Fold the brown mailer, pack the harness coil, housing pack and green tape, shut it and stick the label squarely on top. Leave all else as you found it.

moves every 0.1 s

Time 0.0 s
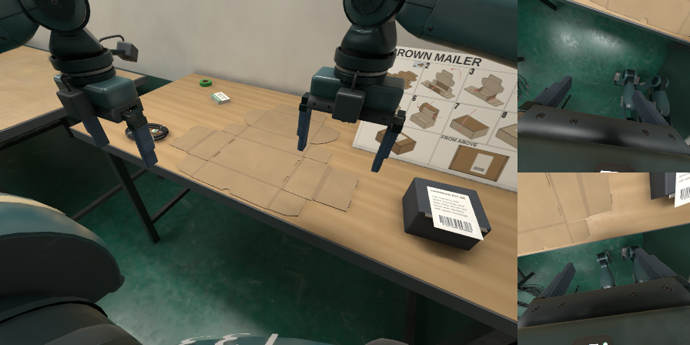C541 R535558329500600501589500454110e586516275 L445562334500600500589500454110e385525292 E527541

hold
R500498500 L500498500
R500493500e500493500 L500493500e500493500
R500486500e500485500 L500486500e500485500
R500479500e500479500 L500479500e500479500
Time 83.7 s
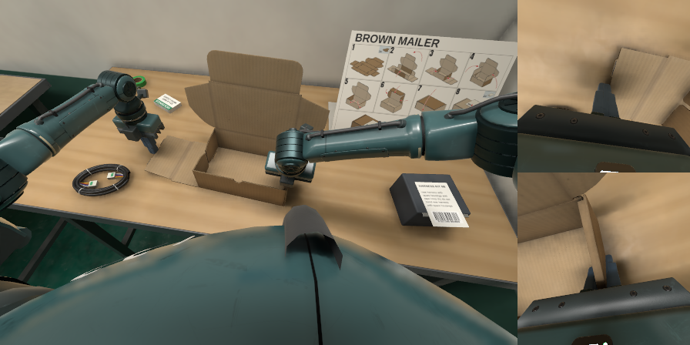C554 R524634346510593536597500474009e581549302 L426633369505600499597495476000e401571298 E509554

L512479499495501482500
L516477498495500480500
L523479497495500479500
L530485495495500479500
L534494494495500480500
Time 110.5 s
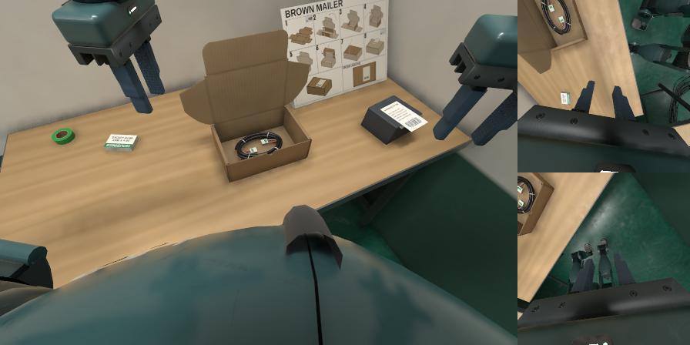C554 R567554306500600500598500478036e627513262 L464554322500600501485500401034e395522303 E509554

L495505504500500500540
L488511509500499500540
L478521518
L468530526500499501500
L462537532500498501500
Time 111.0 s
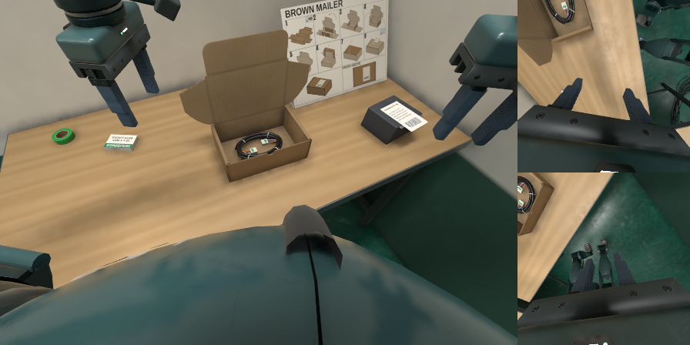C554 R567554306500600500598500478036e627513262 L454564331499600500486500401079e390528299 E509554

L460540533
L459542534500498500500
L458542534501498501500
L458543535501498501500
L457544536501498501500e497508496
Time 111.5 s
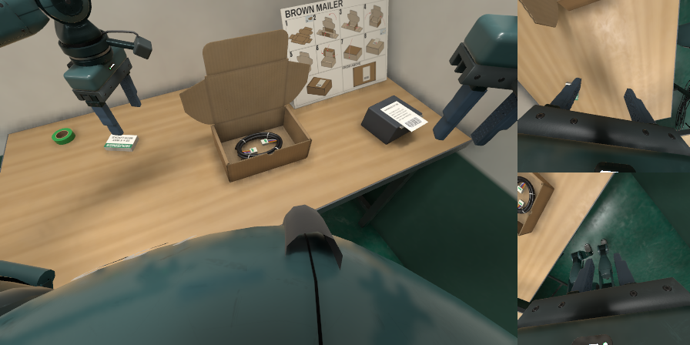C554 R567554306500600500598500478036e627513262 L432587349498600500489499401079e384536292 E509554

L456543537
L456541537501498501500
L457540536
L457540536501498500500
L459538535501498500500
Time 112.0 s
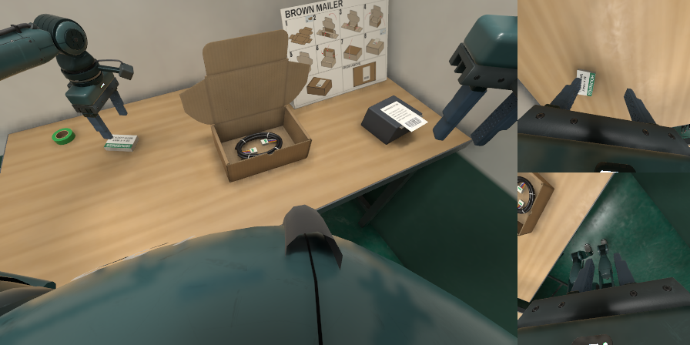C554 R567555306500600500598500478036e627513262 L409608367497600499492499400079e387541296 E509554

L462536533501498501500
L472528526
L483519517
L493509508501499500500
hold
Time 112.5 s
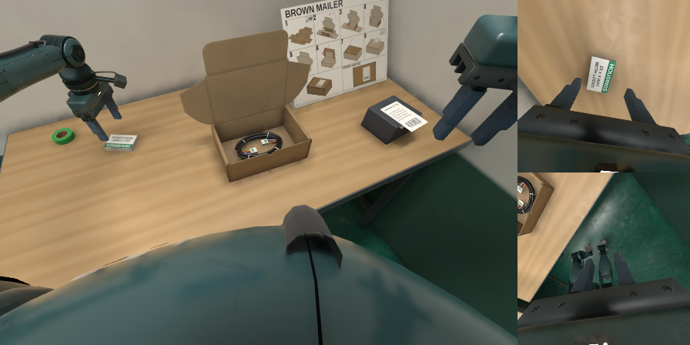C554 R568555306500600500598500478036e627513262 L398619377496600499494499400079e395547303 E509554

hold
hold
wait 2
L501499501
hold
L501500501
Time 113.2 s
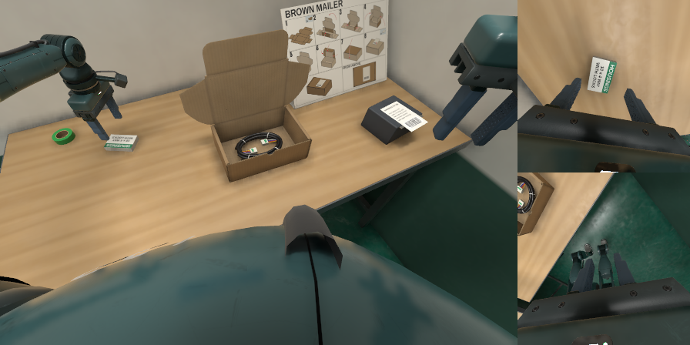C554 R567555306500600500598500478036e627513262 L398619377496600500494500400079e396547303 E509554

hold
hold
hold
L499507500
L498515501
L496525503501500500500
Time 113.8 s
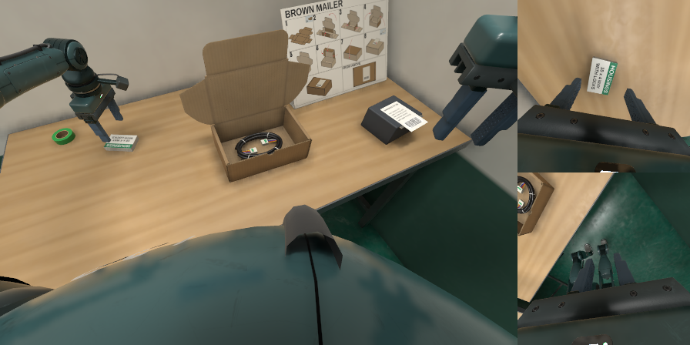C554 R567555306500600500598500478036e627513262 L398622377496600500494499400079e397549304 E509554

L495531504
L496531502e513512507
L497525501
L498516501
L499511500
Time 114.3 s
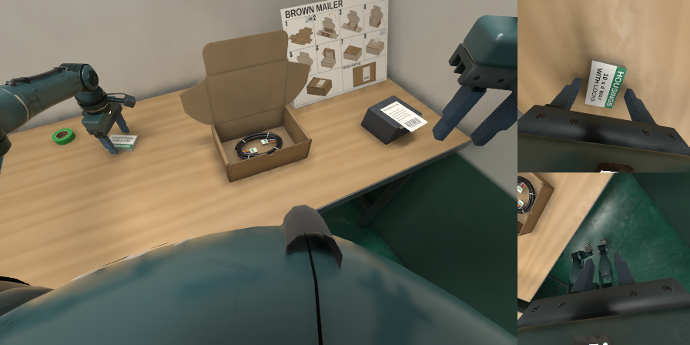C554 R567555306500600500598500478036e627513262 L396635378496600500494500400079e403555307 E509554

hold
hold
hold
L500500500500500500497
hold
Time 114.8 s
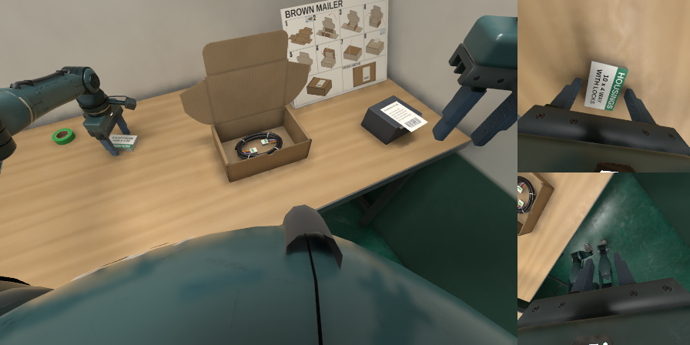C554 R567555306500600500598500478036e627513262 L396636378496600501494500400076e403555307 E509554

L501500500500500500497
hold
L500500500500500500497
hold
L500500500500500500497
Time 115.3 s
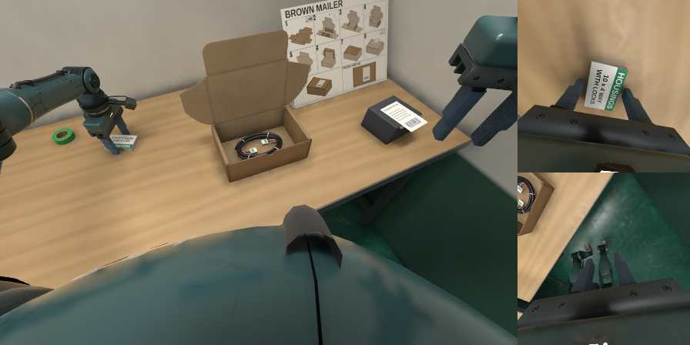C554 R568555306500600500598500478036e627513262 L396637378496600501494500400070e403556307 E509554

hold
L500500500500500500497
hold
L500500500500500500497
hold
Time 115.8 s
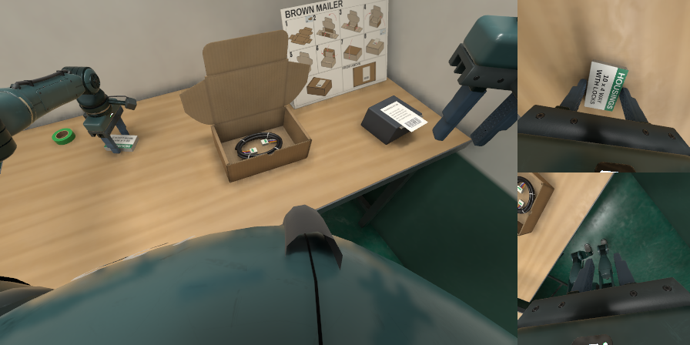C554 R567555306500600500598500478036e627513262 L396637378496600501494500400061e403556307 E509554

L500500500500500500497
hold
L500500500500500500497
hold
L500500500500500500497
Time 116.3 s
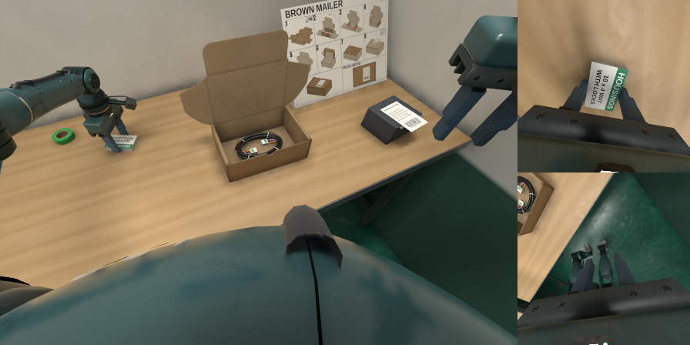C554 R567555306500600500598500478036e627513262 L396637378496600501494500400055e403556307 E509554

hold
L500500500500500500497
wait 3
L500494500
L500488500
L499480500
L499477500
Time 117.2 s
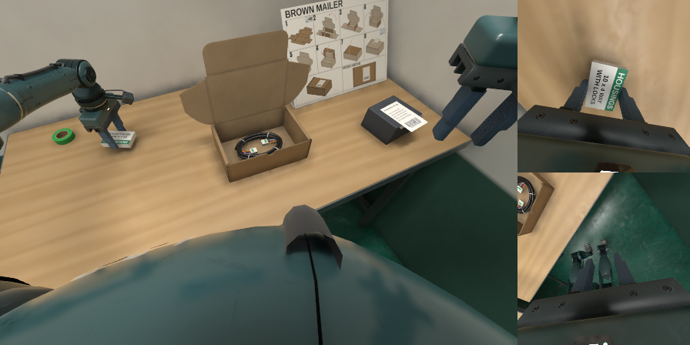C554 R567555306500600500598500478036e627513262 L396631378496600501494500400054e401553306 E509554

L499478500
L500484500
L501492500499500500500
hold
L500500500
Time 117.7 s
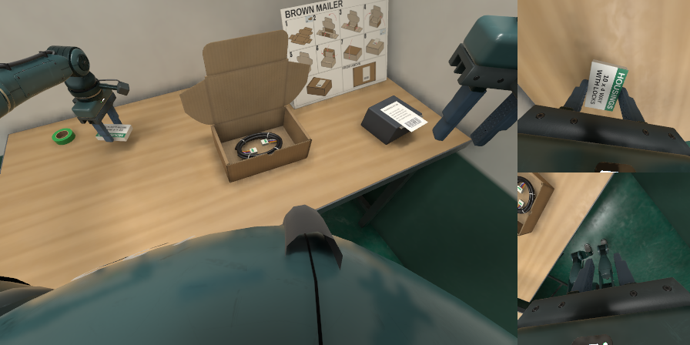C554 R567555306500600500598500478036e627513262 L396625378496600500494500400054e399550305 E509554

hold
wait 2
R500498500 L500498500
R500492500e500492500 L500492500e499489500
R500485500e500485500 L500485500e499482500
R500483500e500482500 L500482500e500481500
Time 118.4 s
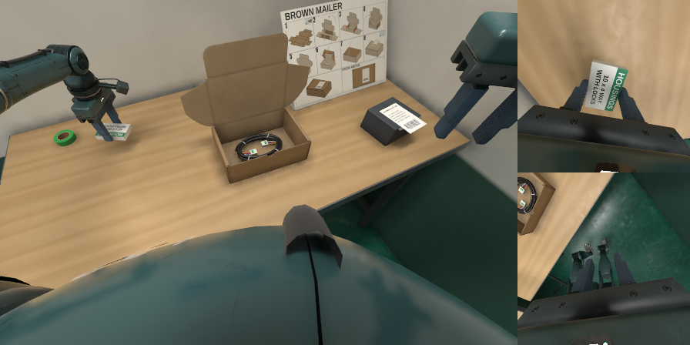C554 R568554306500600500598500478036e627513262 L396624378496600500494500400054e399549306 E509554

R500488500e500488500 L500488500e500488500
Re500495500 L500496500e501495499
hold
hold
hold
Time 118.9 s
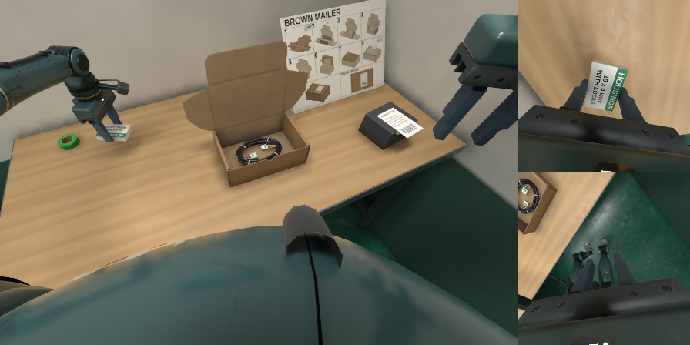C554 R567554306500600500598500478036e627513262 L396625378496600500494500400054e399549306 E509554

B501498501
R500500500 B502494506
B504487513
B507480520
B510474526
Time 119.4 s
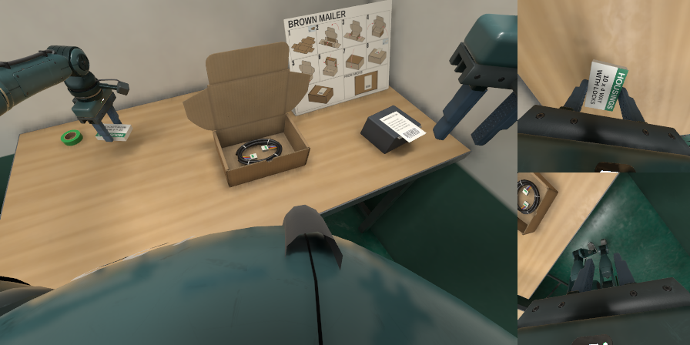C554 R568554306500600500598500478036e626513261 L396625378496600500494500400054e398549307 E509554

B511470530
B512467533
B513465534
B513465534
B512468532
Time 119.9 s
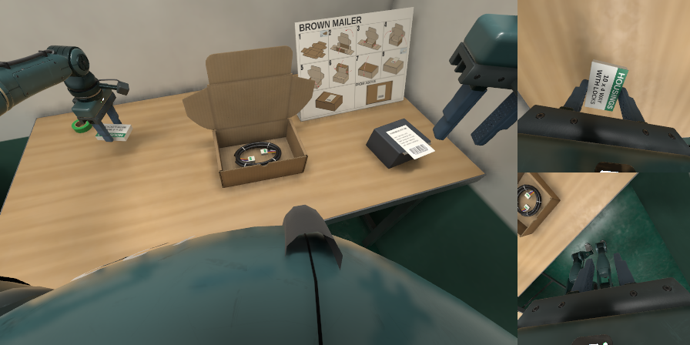C554 R567554306500600500598500478036e625513260 L396625378496600500494500400054e398549307 E509554

B510472528
B508477523
B506483517
B503490510
B501496505
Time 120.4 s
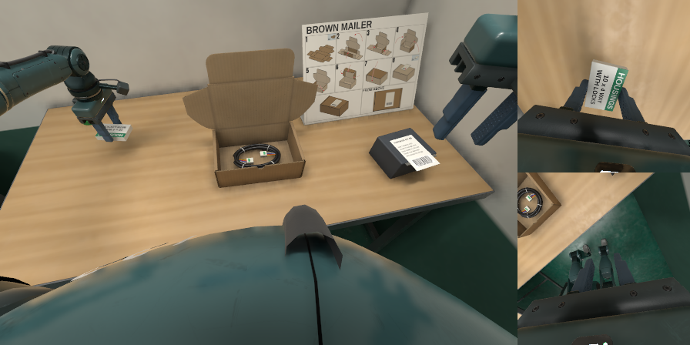C554 R567555306500600500598500478036e626513262 L396625378496600500494500400054e398549306 E509554

B501495505
B501489510
B502481517
B503475523
B503470528
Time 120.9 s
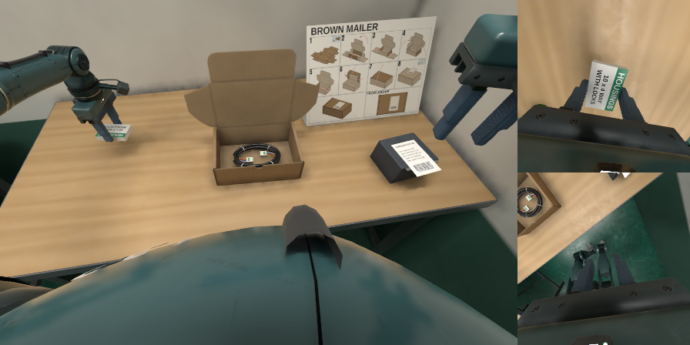C554 R568554306500600500598500478036e625513261 L396625378496600500494500400054e398549307 E509554

B504467531
B504465533
B504464533
B504465532
B504469529
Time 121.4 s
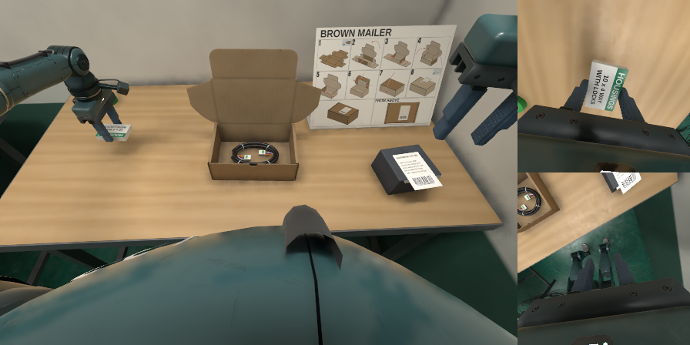C554 R567554306500600500598500478036e625513261 L396625378496600500494500400054e398549307 E509554

B503473525
B502479520
B502485514
B501492508
hold
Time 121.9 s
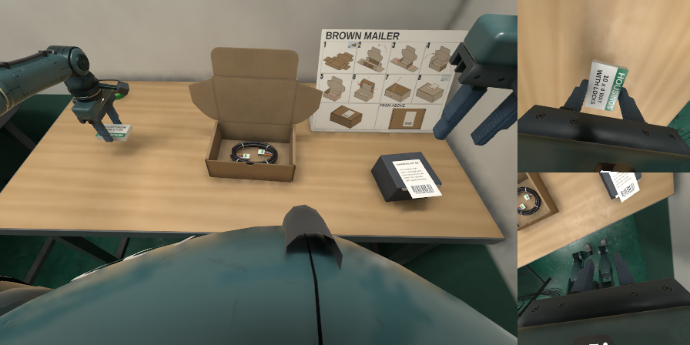C554 R567554306500600500598500478036e626513262 L396625378496600500494500400054e398549306 E509554

hold
hold
hold
hold
L508498498500494500500
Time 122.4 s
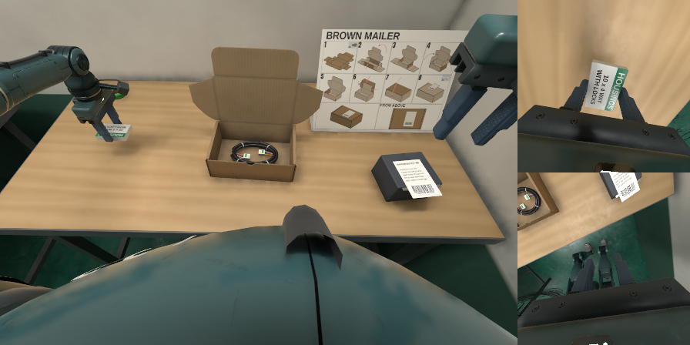C554 R567554306500600500598500478036e627513262 L396625378496600500495500400054e399549306 E509554

L519496495500488499500
L536492491501479499500
L551489487502472499500
L563487485502467499500
L569487484501464498500e501494502
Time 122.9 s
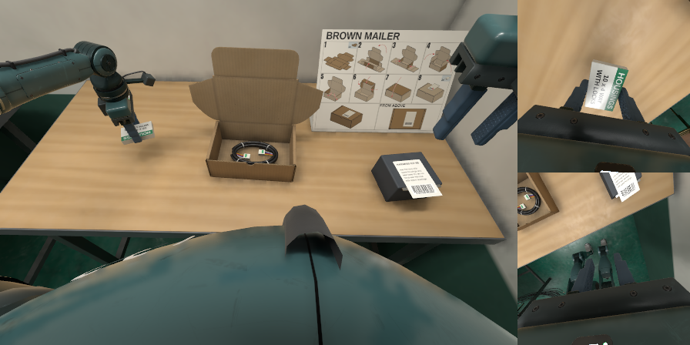C554 R568554306500600500598500478036e627513262 L421620372498600502539503408054e395547303 E509554

L573487485501463497500
L575488487500462498500
L576489491500463498500
L575490496500465498500e534503524
L572492500500469498500e539500525
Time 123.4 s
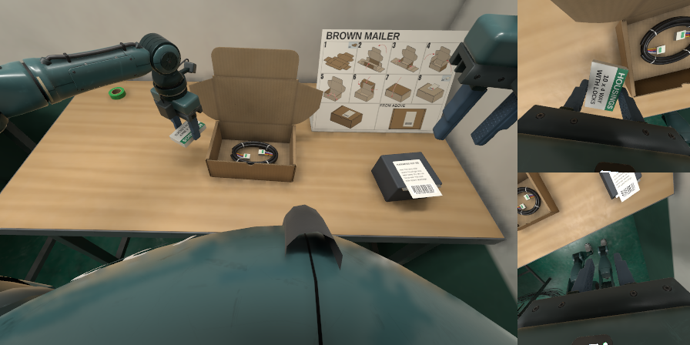C554 R567554306500600500598500478036e627513262 L459614367500600504587502450054e405547310 E509554

L570494503499472499500
L568498506499474499500
L565501509500477499500
L549504507500484500500
L532505505500491500500
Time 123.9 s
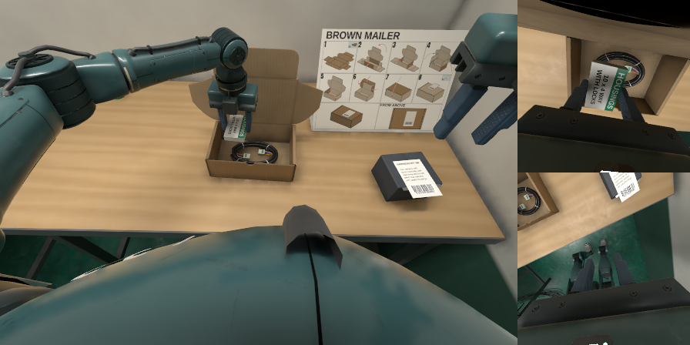C554 R567554306500600500598500478036e626513262 L490614370500600503599501486054e430549321 E509554

L514504503
L504502501500499499500
hold
L500500500
L500501500
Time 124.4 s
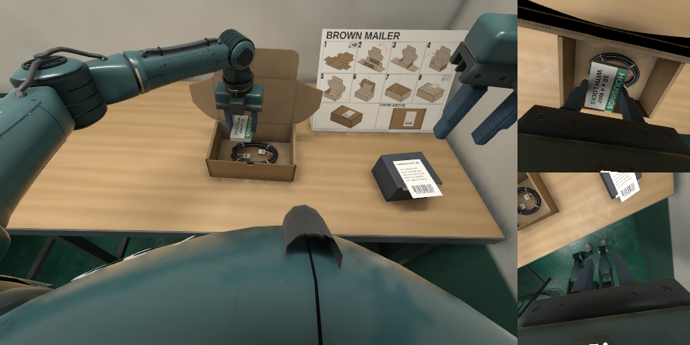C554 R567554306500600500598500478036e627513262 L493614371500600503599500488054e434550322 E509554

L500509500
L499520500
L499534500
L499542499501500500500e507516497
L499539499
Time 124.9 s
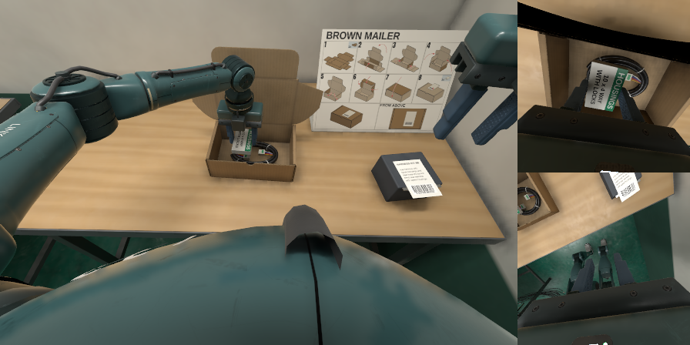C554 R567554306500600500598500478036e627513262 L492629370500600503599500488054e436556320 E509554

L499530500
L500520500
L500512500500500500514
L500506500
hold
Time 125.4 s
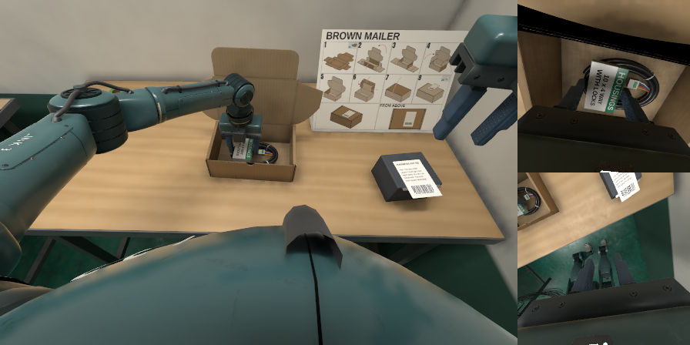C554 R567554306500600500598500478036e627513262 L492637370501600503599500487068e439560319 E509554

hold
hold
L500499500
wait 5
L499500500
hold
hold
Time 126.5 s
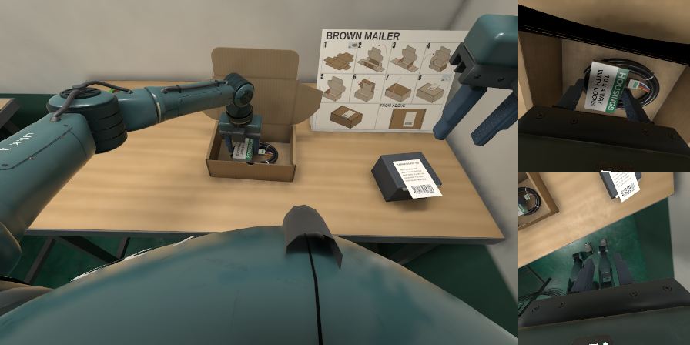C554 R567554306500600500598500478036e627513262 L492637370501600503599500487068e439560319 E509554

hold
L500493500
L500483500
L500469500
L500459498
L496452492
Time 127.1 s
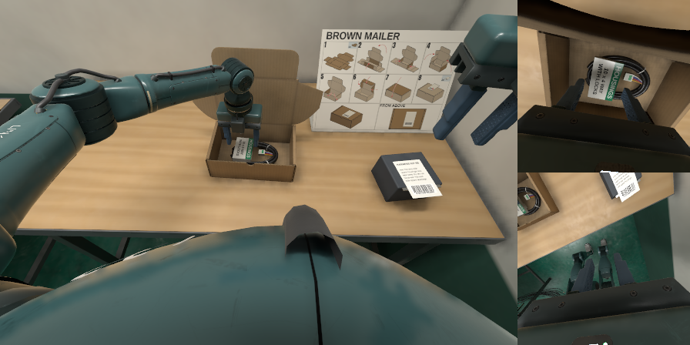C554 R567554306500600500598500478036e627513262 L492626370501600504599500488068e435555320 E509554

L489451484501501501500e471474500
L479451474502503501500
L471450465503504501500
L466449459503505501500
L465449458503504501500
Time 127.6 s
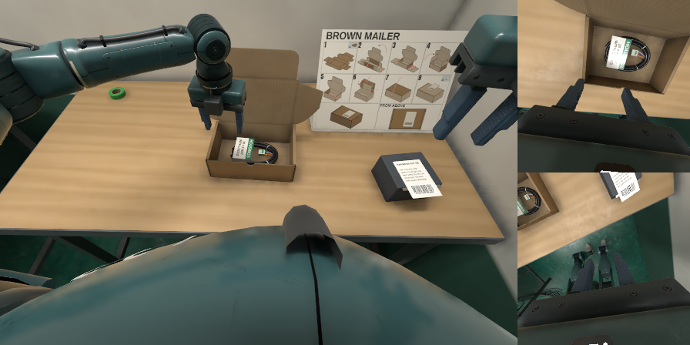C554 R568555306500600500598500478036e627513262 L481600356500600509598502483068e414543316 E509554

L467450460501503501500
L470449462500502501500e465475479
L475447462498500501500
L480445461495498500500
L487444460493496499500
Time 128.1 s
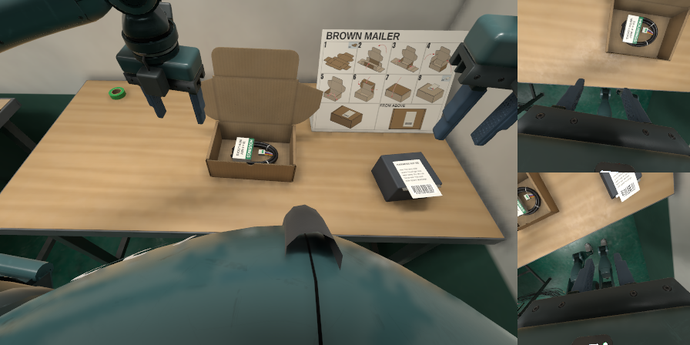C554 R568554306500600500598500478036e627513262 L466572336499600508598503481068e397531306 E509554

L493447461493495499500e493475491
L498460469494496499500e497474493
L500474479496497499500e499481495
L501488490
hold
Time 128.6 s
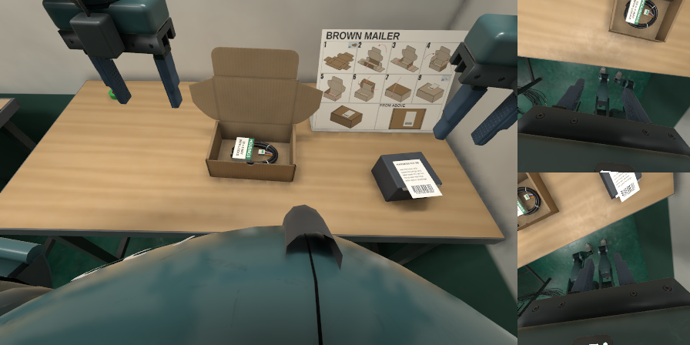C554 R567554306500600500598500478036e627513262 L464554322500600501599500488068e394522302 E509554

L500500500499500500500
L500500500
hold
B500504497
B499510491
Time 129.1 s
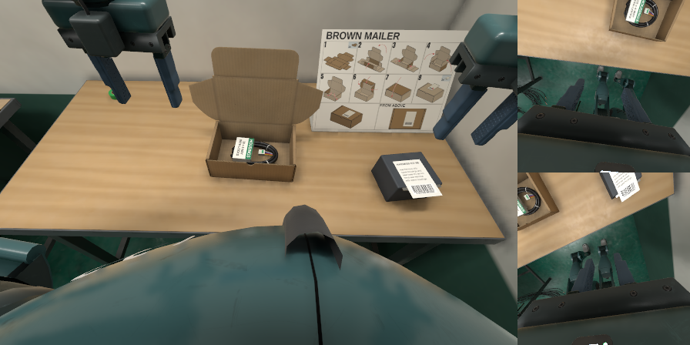C554 R567554306500600500598500478036e626513262 L464554322500600500599500488068e394522302 E509554

B498517483
B498523477
B498528472
B498532469
B498535466
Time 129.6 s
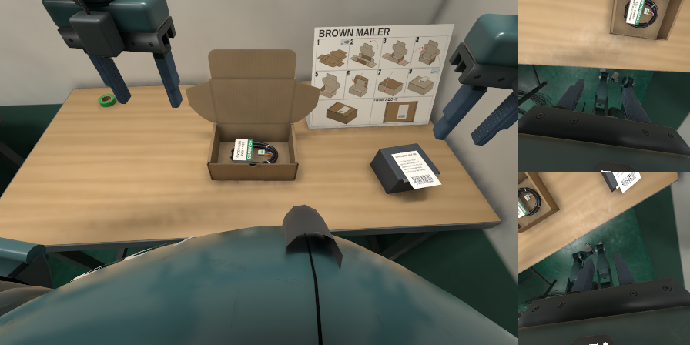C554 R567554306500600500598500478036e627513262 L464554322500600500599500488068e394522302 E509554

B498536465
B498535466
B498533468
B498529471
B498525475
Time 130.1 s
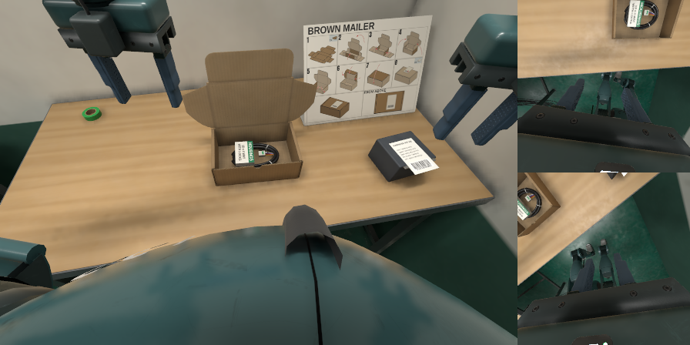C554 R568554306500600500598500478036e627513262 L464554322500600500599500488068e395522302 E509554

B498519481
B499512488
B499505495
B499504496
B497509491
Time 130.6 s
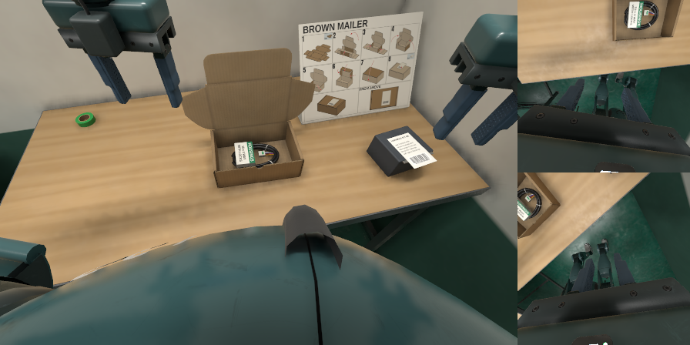C554 R567554306500600500598500478036e626513262 L464554322500600500599500488068e394522302 E509554

B495516484
B492523477
B491529472
B489533467
B489535465
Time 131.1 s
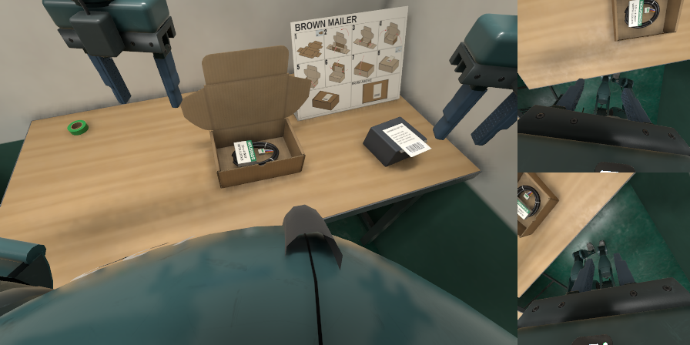C554 R567554306500600500598500478036e627513262 L464554322500600500599500488068e394522302 E509554

B489536464
B489535465
B489533467
B491529471
B493524476
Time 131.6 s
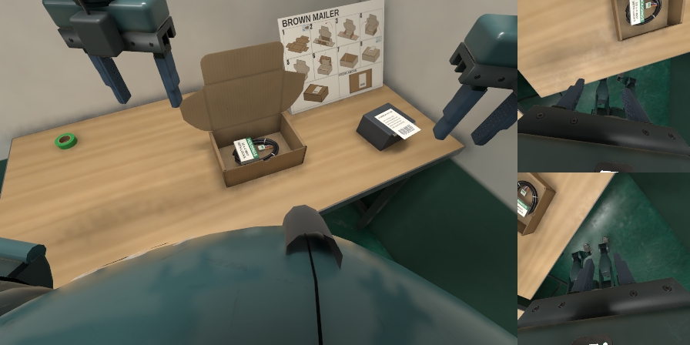C554 R568554306500600500598500478036e627513262 L464554322500600500599500488068e395522303 E509554

B494517482
B496510489
hold
hold
hold
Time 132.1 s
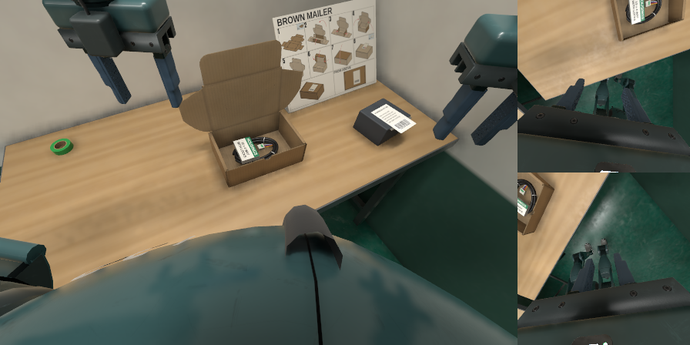C554 R568554306500600500598500478036e627513262 L464554322500600500599500488068e394522302 E509554

hold
hold
L491504503501499500514
L481510508502497501500
L465520516504494501500
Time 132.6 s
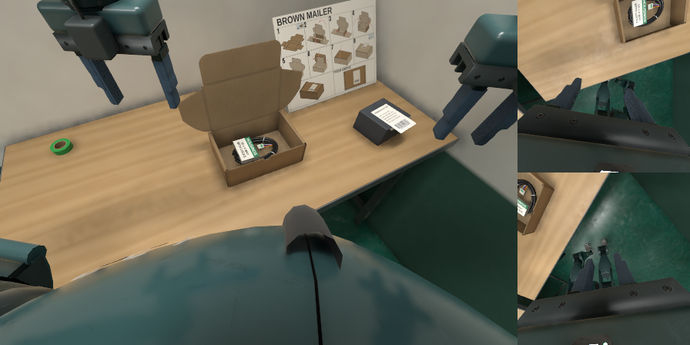C554 R567554306500600500598500478036e627513262 L460556324500600502599501490082e392523300 E509554

L452528522506491501500
L443533525507490502500
L441535526507490502500
L441536526507490502500
L440536527508490502500
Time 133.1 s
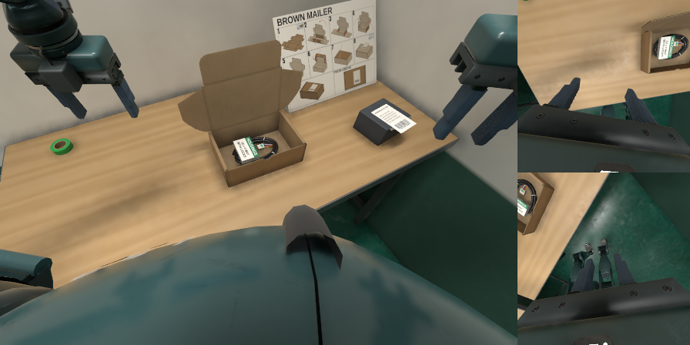C554 R567554306500600500598500478036e627513262 L433573336496599512600503507082e378532282 E509554

L441536527508490503500
L441536527508490503500
L443534526507490502500
L444534526507490502500
L443535527508490502500
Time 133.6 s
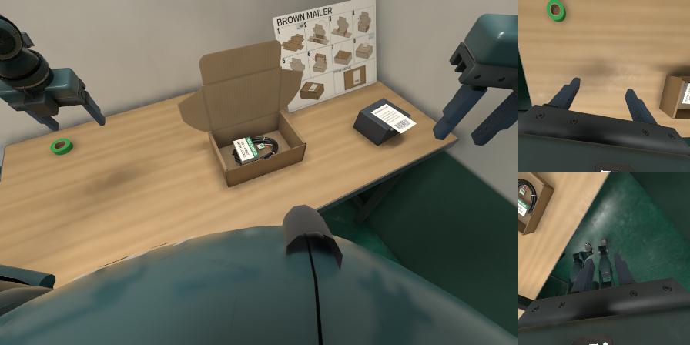C554 R567554306500600500598500478036e627513262 L403591350490597523597505524082e373535270 E509554

L442536528508490502500
L441535528508489502500
L441534529509489502500
L442533528509489502500e505506516
L444532528508489503500e509508522
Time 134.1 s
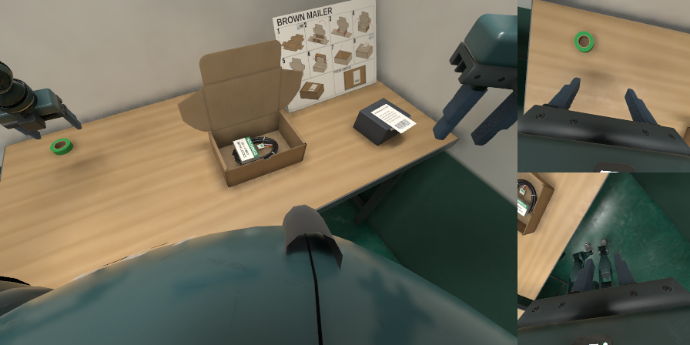C554 R567554306500600500598500478036e627513262 L372610364481592533591503542082e374538273 E509554

L446532528509489503500e512511526
L451532526509489502500e515514528
L463526520507491502500e515514524
L477518514505493502500e512513518
L490509508
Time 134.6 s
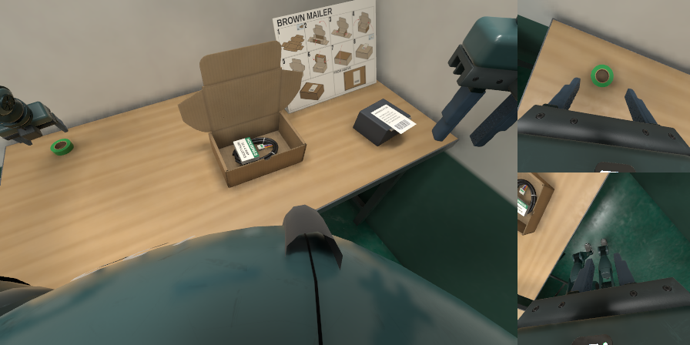C554 R568555306500600500598500478036e627513262 L350624375471587540582501557082e381545285 E509554

L497503504502499500500
hold
hold
hold
L501500500
L500504501
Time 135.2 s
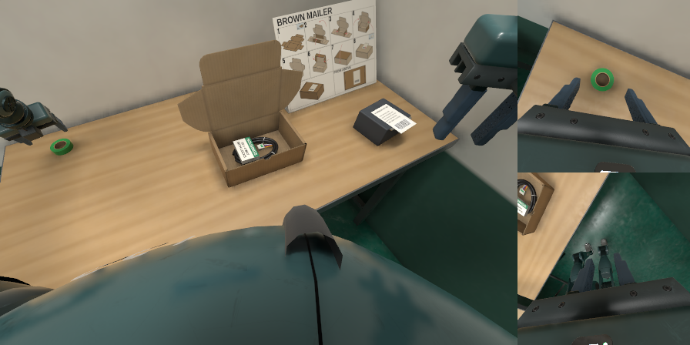C554 R567554306500600500598500478036e627513262 L349625376471586541582500557082e381546286 E509554

L498510503
L496519507
L494528510
L494531510
L495528508
